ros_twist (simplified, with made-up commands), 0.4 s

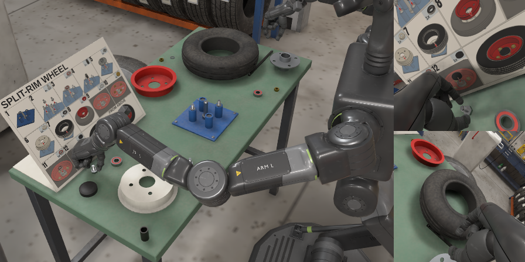R 371 -427 167, 0 0 -100, 100 -1 0, 11, tips 15 28 125, 15 65 125, 6 43 73, -10 40 66, -21 39 60. L 716 295 27, 0 0 -100, -100 -9 0, 10, tips 15 -29 125, 15 -64 126, 6 -43 74, -10 -40 66, -22 -39 60. Base. Camera 92 984 940, 29 -69 -66, -92 -38 0

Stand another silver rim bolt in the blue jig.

right_twist: {linear: {x: 0.000, y: 0.000, z: 0.000}, angular: {x: 0.00, y: 0.00, z: 0.00}}
right_gripper: {position: 0.010}
right_thumb: {thumb_x: 0.000, thumb_y: 0.000, thumb_z: 0.000}
right_index: {index_x: 0.000, index_y: 0.000, index_z: 0.000}
right_middle: {middle_x: 0.000, middle_y: 0.000, middle_z: 0.000}
right_ring: {ring_x: 0.000, ring_y: 0.000, ring_z: 0.000}
right_little: {little_x: 0.000, little_y: 0.000, little_z: 0.000}
left_twist: {linear: {x: 0.000, y: 0.000, z: 0.000}, angular: {x: 0.00, y: 0.00, z: 0.00}}
left_gripper: {position: 0.000}
left_thumb: {thumb_x: 0.000, thumb_y: -0.020, thumb_z: 0.000}
left_index: {index_x: 0.003, index_y: 0.020, index_z: 0.000}
left_middle: {middle_x: 0.000, middle_y: 0.000, middle_z: 0.000}
left_ring: {ring_x: 0.000, ring_y: 0.000, ring_z: 0.000}
left_little: {little_x: 0.000, little_y: 0.000, little_z: 0.000}
cmd_vel: {linear: {x: 0.000, y: 0.000}, angular: {z: 0.000}}
